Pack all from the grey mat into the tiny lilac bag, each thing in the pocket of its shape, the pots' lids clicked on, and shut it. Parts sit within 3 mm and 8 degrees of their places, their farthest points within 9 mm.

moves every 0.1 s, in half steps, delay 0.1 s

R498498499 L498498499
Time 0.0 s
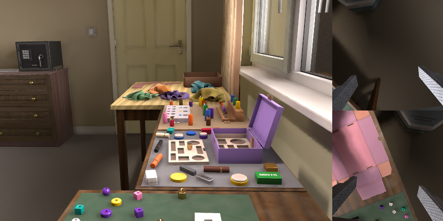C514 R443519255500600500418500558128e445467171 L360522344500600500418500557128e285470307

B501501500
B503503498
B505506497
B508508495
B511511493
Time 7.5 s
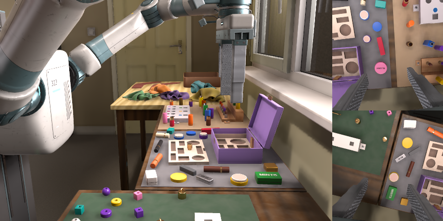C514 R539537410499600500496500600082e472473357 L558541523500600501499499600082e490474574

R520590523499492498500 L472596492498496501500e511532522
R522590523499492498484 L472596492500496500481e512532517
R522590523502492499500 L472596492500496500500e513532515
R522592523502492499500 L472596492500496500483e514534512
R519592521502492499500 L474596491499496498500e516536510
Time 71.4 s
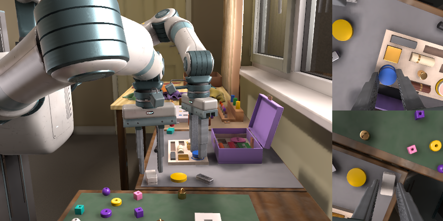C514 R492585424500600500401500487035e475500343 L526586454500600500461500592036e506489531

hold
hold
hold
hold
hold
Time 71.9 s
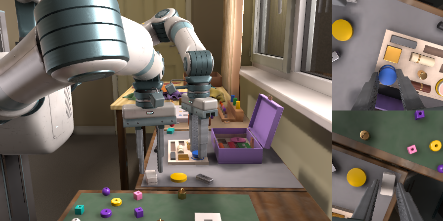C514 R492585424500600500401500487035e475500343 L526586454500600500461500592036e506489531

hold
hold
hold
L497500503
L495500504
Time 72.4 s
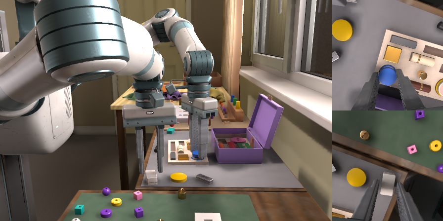C514 R492585424500600500401500487035e475500343 L526586454500600500461500592036e506489531

L495500504
L494500502
L496504501
L498510501
L498512501
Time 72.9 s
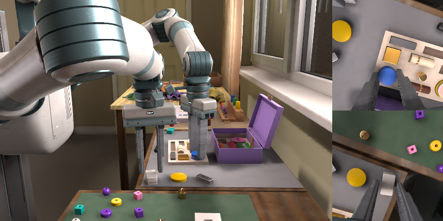C514 R492585424500600500401500487035e475500343 L525587454500600500461500592036e506489531

hold
hold
hold
hold
L499500502500500500510
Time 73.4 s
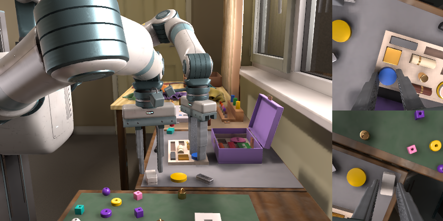C514 R492585424500600500401500487035e475500343 L525588454500600500461500592036e506490531

L499500502500500500506
L499500502
hold
R498498501 L498494501
R498502501 L498484501
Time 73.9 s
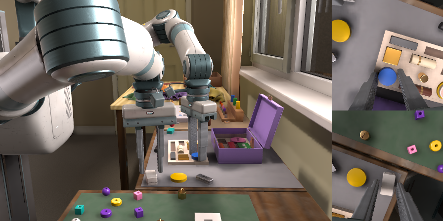C514 R492585424500600500401500487035e475500343 L525588454500600500461500592042e506490531

R498508501 L498478501
R498516501
R498518501
hold
R499506502 L499498502
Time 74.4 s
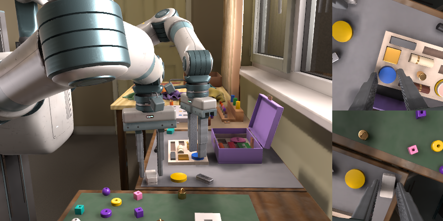C514 R492587423500600500401500487035e475501342 L525586454500600500461500592042e506488531

R499500502
hold
hold
L498498501500500500460
L498498501500500500460
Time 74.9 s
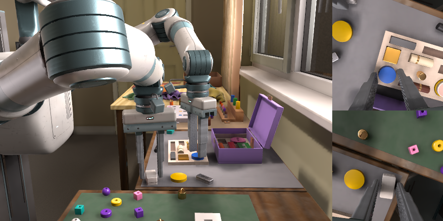C514 R492588423500600500401500487035e475502343 L525586454500600500461500592042e506488531

L498498501498500501462
hold
L499498502
L499502502
L499506502
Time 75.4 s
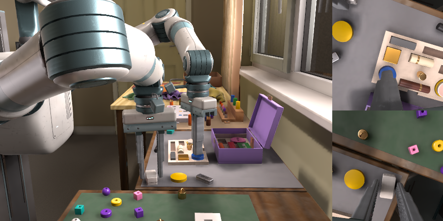C514 R492588423500600500401500487035e475502343 L525586454500600500461500592000e506489532

L499514502
L499520502
L499526502
L499532502
L499534502
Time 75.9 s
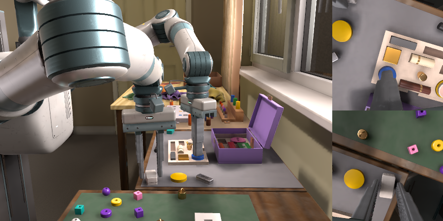C514 R491588424501600500401501487035e476502342 L525587454501600499461501592000e506490532

hold
hold
L499538502
L499542502
L499544502
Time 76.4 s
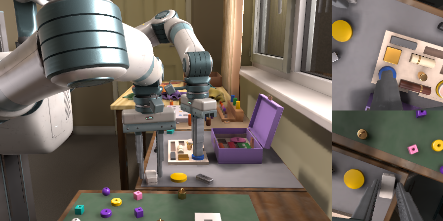C514 R491588424500600500401500487035e476502343 L525587454500600499461501592000e506490532

hold
hold
hold
hold
hold
